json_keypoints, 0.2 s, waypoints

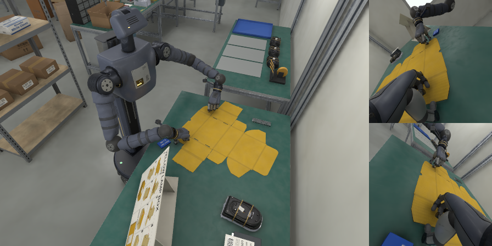R 437 -33 800, 3 11 -99, 24 96 11, 21, tips 17 20 108, 17 70 108, 6 43 74, -10 40 66, -21 39 60. L 432 306 800, 4 -10 -99, -27 96 -11, 22, tips 16 -20 108, 17 -71 109, 6 -44 75, -10 -40 66, -21 -39 59. Base. Camera 911 -683 1797, -40 56 -72, 80 60 2
{"right": {"points": [432.9, -45.4, 919.6, 431.6, -52.5, 798.1, 441.6, -12.6, 802.7], "thumb": [16.6, 20.4, 108.5], "index": [16.8, 70.1, 108.1], "middle": [6.2, 43.4, 74.0], "ring": [-10.0, 39.9, 66.1], "little": [-21.5, 39.2, 59.8]}, "left": {"points": [427.3, 317.9, 919.6, 426.0, 326.0, 798.0, 437.5, 285.4, 802.6], "thumb": [16.3, -19.7, 108.4], "index": [16.6, -70.7, 108.6], "middle": [6.0, -43.5, 74.5], "ring": [-10.0, -39.9, 66.0], "little": [-21.3, -39.1, 59.5]}, "base": [0.0, 0.0, 0.000]}

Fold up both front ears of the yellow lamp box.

{"right": {"points": [431.6, -48.5, 922.8, 432.8, -42.6, 802.2, 439.3, -16.4, 806.6], "thumb": [18.6, 24.4, 107.5], "index": [16.5, 69.9, 108.2], "middle": [6.2, 43.5, 74.1], "ring": [-10.0, 39.9, 66.2], "little": [-21.2, 39.2, 59.9]}, "left": {"points": [425.9, 320.6, 921.7, 427.8, 315.4, 801.0, 435.4, 288.5, 805.6], "thumb": [18.3, -24.7, 107.4], "index": [16.7, -70.5, 107.6], "middle": [6.0, -43.5, 74.7], "ring": [-9.7, -40.2, 65.9], "little": [-20.9, -39.1, 59.9]}}
